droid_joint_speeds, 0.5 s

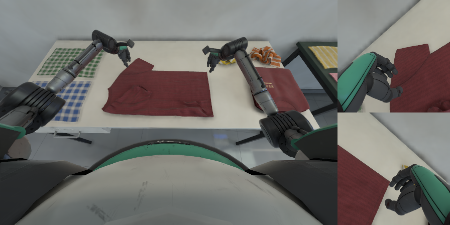R joints 32 28 -25 84 23 -67 20, 593 -242 927, 0 0 -100, 100 0 0, 30, tips 15 24 125, 21 70 126, 4 69 126, -12 70 122, -28 72 109. L joints 50 33 -48 66 39 -56 24, 641 249 921, -1 0 -100, -100 2 1, 30, tips 15 -24 125, 21 -69 126, 4 -69 125, -13 -70 122, -28 -72 109. Torso joints 369. Base. Head 0 63. Camera 74 0 1405, 43 0 -90, 0 -100 0

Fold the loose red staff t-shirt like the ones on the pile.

[0.04, -0.02, -0.01, -0.06, 0.00, 0.02, -0.02, 0.69, 0.000, 0.000, 0.000, 0.000, 0.000, 0.000, 0.000, 0.000, 0.000, 0.000, 0.000, 0.000, 0.000, 0.000, 0.000, 0.03, -0.05, 0.00, -0.09, 0.01, 0.02, -0.03, 0.69, 0.000, 0.000, 0.000, 0.000, 0.000, 0.000, 0.000, 0.000, 0.000, 0.000, 0.000, 0.000, 0.000, 0.000, 0.000, 0.000, 0.000, 0.000, 0.000, 0.00, 0.00]
